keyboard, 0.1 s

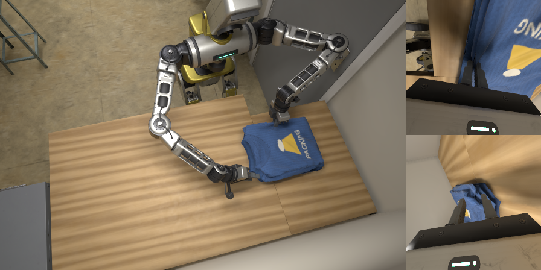R 251 1123 257, 82 58 5, -58 82 -4, 36. L 388 1158 535, 4 98 -20, 23 -20 -95, 7. Base. Camera 1223, 2 93 38, 100 -3 0

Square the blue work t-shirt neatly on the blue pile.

L> w2 i1 x1
